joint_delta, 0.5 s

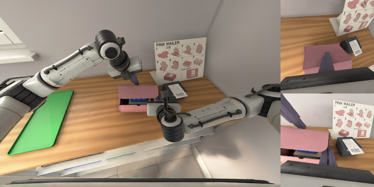R joints 75 31 -106 132 5 -98 106, 485 -92 960, 88 1 -48, 0 -100 -2, 2. L joints 73 24 -63 103 62 -89 74, 530 19 1020, 38 -28 -88, 1 -95 31, 0. Torso joints 389. Base. Head 0 48. Camera 149 0 1356, 67 0 -74, 0 -100 0

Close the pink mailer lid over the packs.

R498499494499486497503517 L499501500501500501499500 B500500500 E500500
